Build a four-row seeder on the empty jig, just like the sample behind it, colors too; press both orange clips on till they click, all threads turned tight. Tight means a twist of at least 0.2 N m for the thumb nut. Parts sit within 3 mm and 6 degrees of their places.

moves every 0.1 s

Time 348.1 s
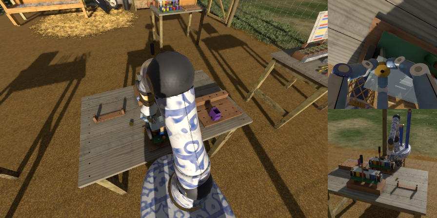C550 R477656361500600500597500523019t500483646i515507646m484510646e499539304

R502499498500524500500t501517491i468496481m523483484
R502500498500525500500
R502500498499524500500
R502499498499524500500t501516492i468497481
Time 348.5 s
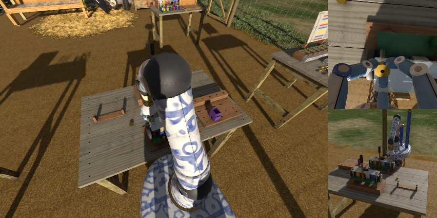C550 R477656361499600500599501488019t500484646i515505646m485511646e497539303

R502500498500523500500t501516492i467498481m523481484
R501500498500517499500
R501499498500512499500t501516492i467500481m522480484
R501500498499509500500
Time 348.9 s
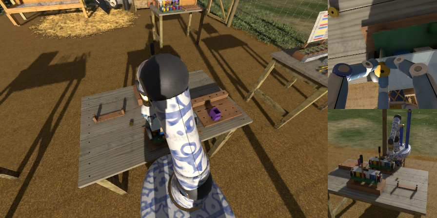C550 R477656361500600501594501465018t500484646i515505646m484511646e496539303

R501500497499508500500
R501499497500508500500
R501500497500508500500
R501500497500508500500t501516492m521479484
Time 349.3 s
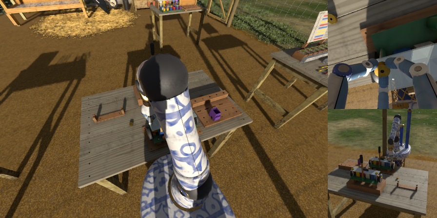C550 R477656361499600501589501455018t500483646i515505646m485512646e496539302

R501500498499508500500
R501500497499508500500
R501500497500508500500
R500499497500508499500t501516492m520478484
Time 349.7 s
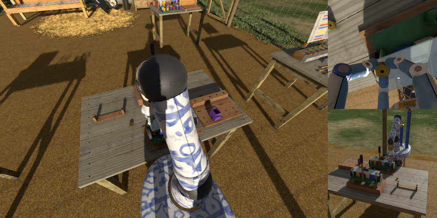C550 R477656361499600501584501445018t500483646i515505646m485512646e495539302

R500499499500499500500t501516492
Rt501516492m520477484
Rt501516492
Rt501516492
Rt501516492
R500500499t501512494i474497486m518486489
Rt500504498i492499497m506494497
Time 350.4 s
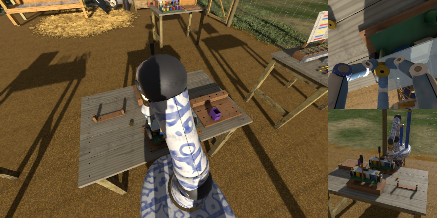C550 R477656362499600501585501447019t500483646i515505646m484512646e495539303

Rt500499500i500501500m499500500
R500501499t500499500i501501500
Rt500498500i501502500m498500500
Rt500498500i501503500m498500500
R500499500500499500500t500494500i505506500m494502500
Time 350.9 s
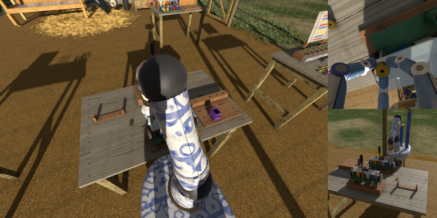C550 R477656362499600501585501447024t500480646i518506646m482513646e495539303

R500490500500497500500t500494500i506508500m492502500
R499481500500492500500t500498500i504506500m495501500
R495482500500481500500t500496500i504504500m496501500
R491488502500471500500m499500500
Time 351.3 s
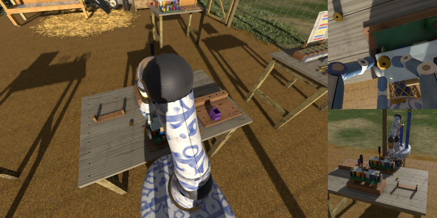C550 R475650362499600501593501464037t500475646i523513646m476514646e497537300

R486493504500465500500
R483496504500462500500t500498500
R480500504500462500500
R478503506501462500500
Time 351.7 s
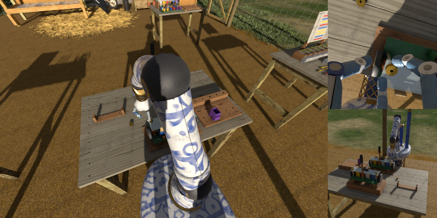C550 R468649364499600500598500518040t500472646i524514646m476514646e497538302

R478506507501462500500
R480509506500462500500
R481513507500462501500
R481515507501461501500
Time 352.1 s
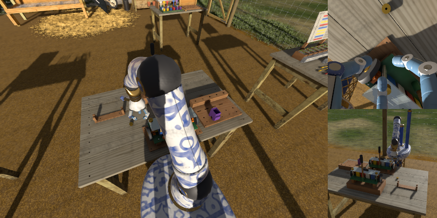C550 R459653366499600500574500567040t500472646i524514646m476514646e493542308

R482517508501461501500
R483519508500462500500
R484520508500462500500
R484521508501462501500
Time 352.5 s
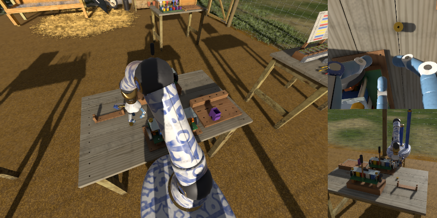C550 R452661370500600500526500596040t500472646i524514646m475514646e490548316

R485521508501462501500
R485522509501462500500
R484523509500462500500
R484523509500461500500
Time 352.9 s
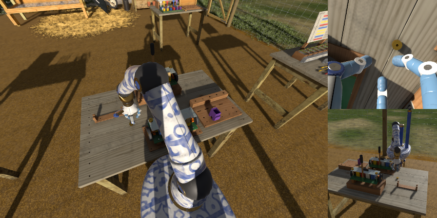C550 R446671374500600500471500596040t500472646i524514646m475514646e487555324

R485523508501461501500
R485523508501462501500
R486521508501465501500
R487519507500468500500
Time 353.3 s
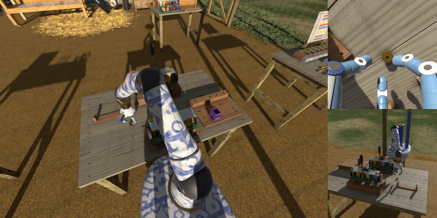C550 R440680377500600501426499567040t500472646i524514646m475514646e485565332

R491514505500476500500
R494510504501484500500
R497505502501491501500
hold
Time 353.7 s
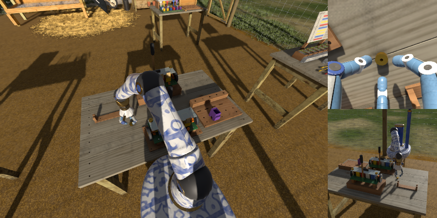C550 R437684378499600501414499550040t500472646i524514646m475514646e484570336

R500499500500500500500
hold
R500500500
R500501500
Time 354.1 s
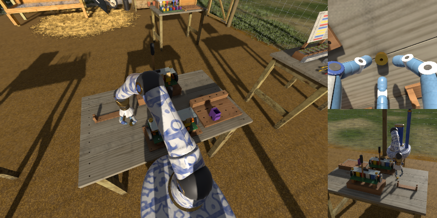C550 R437684378500600501414499550040t500472646i524514646m475514646e484570336

R501508499
R501516499t500502500i499500500m502499500
R501519500500501500500t500504500i497498500m503498500
R501516500t500504500m503498500
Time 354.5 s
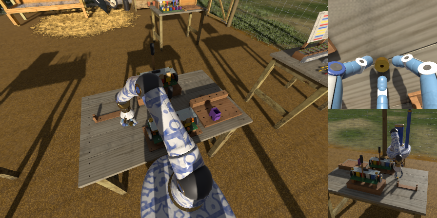C550 R437690378500600501414499551036t500474646i523513646m477513646e483573337

R501509500t500504500m503498500
Rt500504500i497498500m504498500
R500500500t500504500i497499500
Rt500504500m504498500
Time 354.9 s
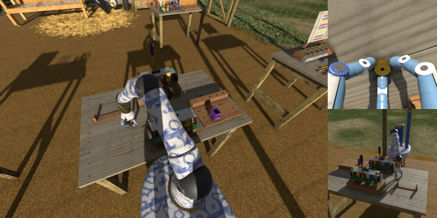C550 R438692378500600501414499551028t500479646i520511646m481511646e483574338

Rt500504500i497499500m504498500
Rt500504500i497498500
Rt500499500m504498500
Rt500502499m503498499
Rt500507497i492495496m509495496
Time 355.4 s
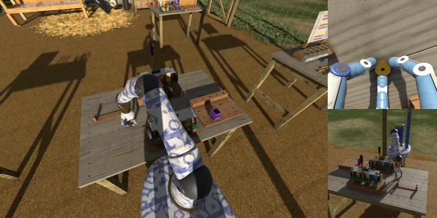C550 R438692378500600501414499551023t500481647i518510647m484509647e483574337

Rt500513494i486492492m514492492
Rt500513494i485492492m515491491
hold
hold
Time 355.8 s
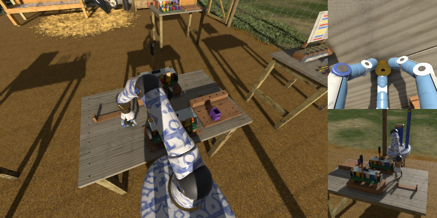C550 R438692378500600501414499551021t500483646i517510645m485509646e483574338

R502491501500494500500
R507482503500486500500
R520476510500475500500t500508497i491495496m510494495
R534475518500467500500t500509496i489494495m511493494
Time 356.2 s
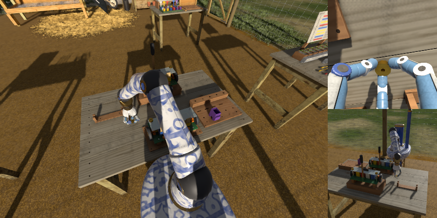C550 R443685381500600501404499527021t500482646i517510646m484509646e488570338

R545477523500465500500t500510496i487494494m513492493
R550478526500465500500t500512495i486493493m515491492
R552478526500466499500e546494508
R553478526500466499500e546495506
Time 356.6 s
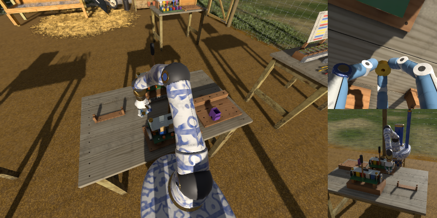C550 R464675391500600501403500477020t500483646i517510645m484509646e506565341

R553479523500466500500e543495502
R554479520499466500500
R557479515500467500500
R558480511500468500500
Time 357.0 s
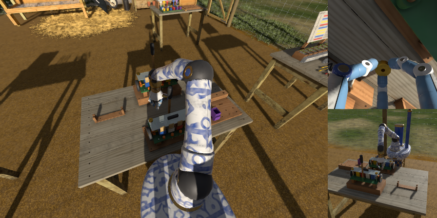C550 R487666399499600501424500435020t500483646i517510645m484509646e524563340

R558480504500467499500
R558479499500467499500
R558479492500468500500
R557479486500469500500
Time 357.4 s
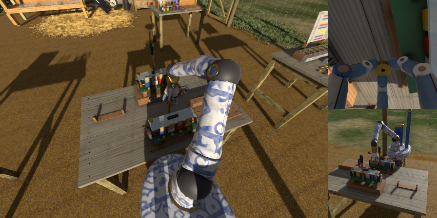C550 R512658397499600501462501407020t500483646i517510645m484509646e541558332

R554481480500469500500
R550482478499470499500
R543485479499475499500
R535489482499480500500
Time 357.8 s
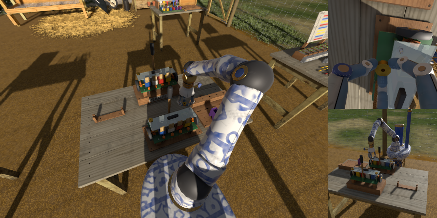C550 R532651388500600501501501400020t500483646i517510645m484509646e553552320

R527492485499484500500e518497481
R520494489500488500500e517500486
R511497494t500509496i488494495m513492493e511501493
R504499498499498500500t500508496i490495495m511493493e504501499
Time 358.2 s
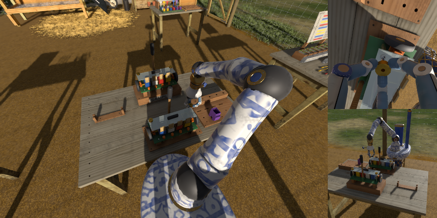C550 R539649385499600501515501401021t500483646i517510646m484509646e559551313

Rt500507496i491496496m510493494e501501501
hold
hold
R500502500
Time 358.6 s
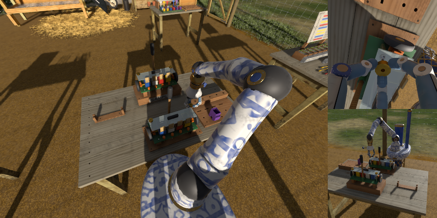C550 R539649384499600501515501401021t500482646i517510646m484509646e560552313

R500504500
R499505500500500499500
R499506500
R499506500
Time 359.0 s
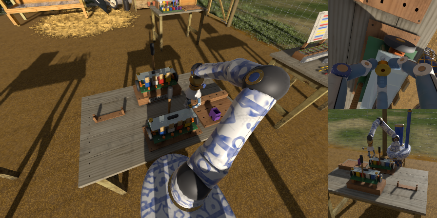C550 R538651384500600500515500401021t500482646i517510646m484509646e560552314

R500505500
R500505500
R500506500
R500506500
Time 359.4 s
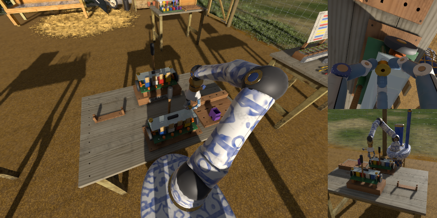C550 R538654385500600500515500401021t500482646i517510646m484509646e560553315

R500505500
R500504500
hold
Rt500508497i490494495m512494494
Rt500509496i488493494m513493493
Rt500511496i486492493m515491492
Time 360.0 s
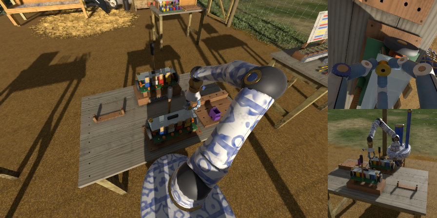C550 R538655385500600500515500401021t500483646i517510646m484509646e560554316

R500500500500515500500i487493493m514492492
R499500500501538500500t500509496i488493494m513492493
R499500500501554500500i488494494
R499500500500560500500m512492494
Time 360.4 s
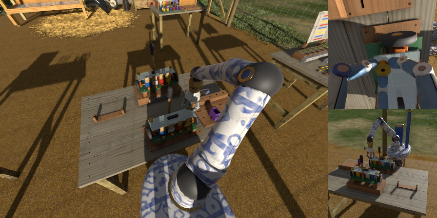C550 R538655385500600501460501408021t500482646i518509646m485509645e556551316

R499500500500560500500i488496495m511492494
R499500500500560500500t500509496
R499500500500560500500
R499500500500560500500
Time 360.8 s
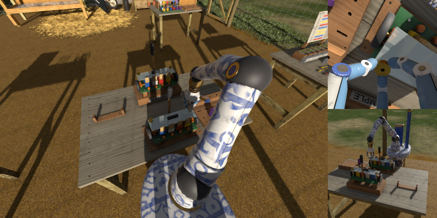C550 R539655385501600501404501472021t500482646i518509646m485509645e547547317

R499500500500560500500t500509496m510493495e486496502
R499500500500560501500i488497495
R499500501500559501500i489497495
R498500501500560500500
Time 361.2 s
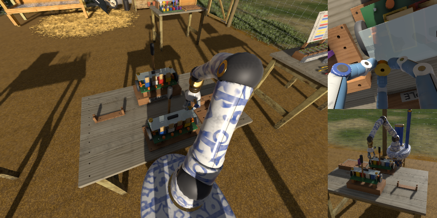C550 R539655385500600501417500555021t500482646i517509645m484508646e541546317

R498500501500559500500
R498500501500559500500
R499500501500560500500
R499500501500561500500
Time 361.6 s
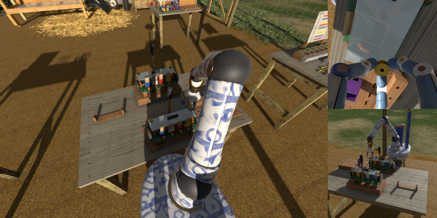C550 R539655384501600500489500599021t500481646i516509645m484508646e535544318

R499500501501559500500
R498500501501559500500
R498500501500559500500i491496496
R499501501500560501500e490501502
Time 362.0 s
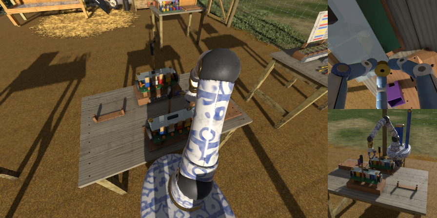C550 R539655384501600500568499573021t500482646i516510645m483508646e529544319

R499501501500560500500
R499500501500559500500
R499500501500559500500
R499500501501559500500
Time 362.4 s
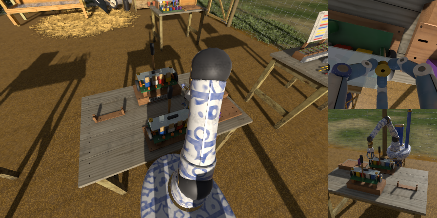C550 R539655384500600500600500496021t500483646i516510645m483509646e524544320

R499501501500560500500
R499501501500560500500
R499500501500560500500
R499500500500560500500
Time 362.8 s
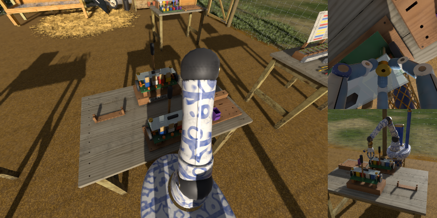C550 R539655385500600501561501421021t500483646i517511646m484510646e518545321

R499501500500560500500t500507497i490494495m512492493e488502503
R499501500500559500500
R499501500500554500500
R499501500499546500500e482506505
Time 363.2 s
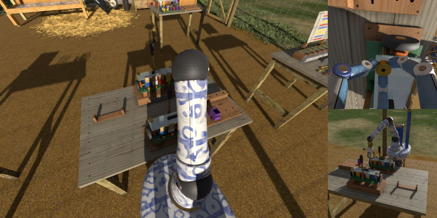C550 R539655385501600501484501401021t500483646i518509646m485510645e512546322

R499502499499541501500e469512509
R499501500500531500500t500504499i494498498m505496498e461516510
R498500501500517500500t500501500i500501500m500501500
Rt500499500i501501500m499501500e488507504
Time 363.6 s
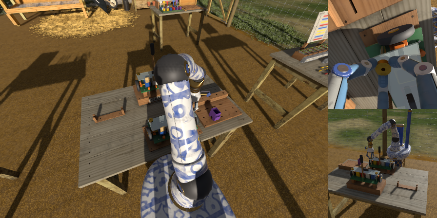C550 R539655385500600501449501414023t500482646i520509646m485511646e501550325

Rt500499499i500501500m498501500
Rt500498500i501501500m497500500
Rt500497500i501502500m497501500
hold
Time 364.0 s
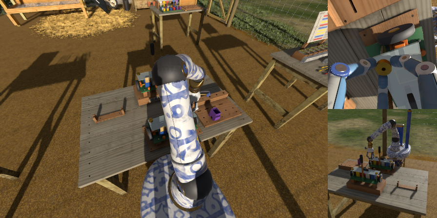C550 R538655385500600501450501414028t500479646i522511646m482511646e500551325

Ri501502499
R500500500500496500500i500501500
R501500499500476500500e499501500
R501500499500454499500t500498500m498501501
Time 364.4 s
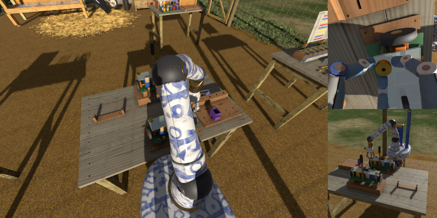C550 R539655384500600501471501404030t500478646i522512646m482512646e500551325

R501500499500443499500
R502499499500440500500t500498501m497500501e522489494
R502499499500439500500t500498500
R501499499501440500500
